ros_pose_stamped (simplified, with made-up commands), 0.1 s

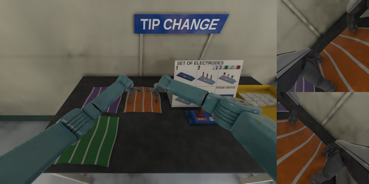R 666 -128 24, 1 0 -100, 100 -4 1, 83, tips 15 -3 124, 21 95 125, 4 96 125. L 673 54 24, 1 0 -100, -100 3 -1, 83, tips 15 3 124, 21 -95 126, 4 -96 125. Base. Head 0 43. Camera 156 0 536, 73 0 -68, 0 -100 0
right_pose: {position: {x: 0.6659, y: -0.1276, z: 0.0241}, orientation: {x: 0.719, y: 0.695, z: 0.003, w: 0.006}}
right_gripper: {position: 0.0831}
right_thumb: {thumb_x: 0.0151, thumb_y: -0.0026, thumb_z: 0.1241}
right_index: {index_x: 0.0208, index_y: 0.0954, index_z: 0.1253}
right_middle: {middle_x: 0.0040, middle_y: 0.0957, middle_z: 0.1252}
left_pose: {position: {x: 0.6727, y: 0.0539, z: 0.0244}, orientation: {x: -0.696, y: 0.718, z: -0.003, w: 0.005}}
left_gripper: {position: 0.0831}
left_thumb: {thumb_x: 0.0152, thumb_y: 0.0026, thumb_z: 0.1243}
left_index: {index_x: 0.0208, index_y: -0.0953, index_z: 0.1258}
left_middle: {middle_x: 0.0036, middle_y: -0.0956, middle_z: 0.1255}
base: {forward: 0.0000, left: 0.0000, turn_left: 0.000}
head: {pan: -0.001, tilt: 0.751}

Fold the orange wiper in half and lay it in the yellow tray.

right_pose: {position: {x: 0.6659, y: -0.1277, z: 0.0151}, orientation: {x: 0.720, y: 0.694, z: 0.004, w: 0.007}}
right_gripper: {position: 0.0832}
right_thumb: {thumb_x: 0.0151, thumb_y: -0.0025, thumb_z: 0.1242}
right_index: {index_x: 0.0207, index_y: 0.0956, index_z: 0.1252}
right_middle: {middle_x: 0.0040, middle_y: 0.0959, middle_z: 0.1252}
left_pose: {position: {x: 0.6717, y: 0.0549, z: 0.0154}, orientation: {x: -0.697, y: 0.717, z: -0.004, w: 0.006}}
left_thumb: {thumb_x: 0.0153, thumb_y: 0.0026, thumb_z: 0.1244}
left_index: {index_x: 0.0208, index_y: -0.0954, index_z: 0.1258}
left_middle: {middle_x: 0.0036, middle_y: -0.0958, middle_z: 0.1255}
base: {forward: 0.0000, left: -0.0001, turn_left: 0.000}
